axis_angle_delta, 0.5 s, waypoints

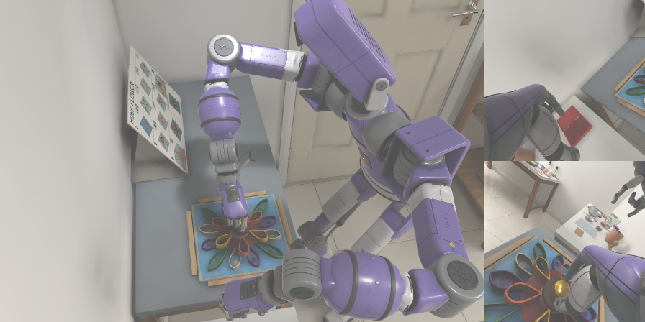R 448 -16 67, 1 0 -100, 19 98 1, 14, tips 15 26 124, 16 67 125, 6 44 64, -10 42 56. L 578 283 221, 0 0 -100, -87 50 0, 41, tips 15 -8 124, 15 -85 125, 6 -43 74, -10 -41 66. Base. Camera 742 635 1106, -29 -61 -74, -90 43 -1

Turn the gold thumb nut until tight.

right position: 0.0 0.0 0.0; rotation: -0.01 0.00 1.00 6.6; gripper: 1.7; thumb: 0.0 -0.2 0.0; index: 0.0 0.2 0.0; middle: 0.0 0.0 0.0; ring: 0.0 0.0 0.0
left position: 0.0 0.0 0.0; gripper: 4.1; thumb: 0.0 0.0 0.0; index: 0.0 0.0 0.0; middle: 0.0 0.0 0.0; ring: 0.0 0.0 0.0
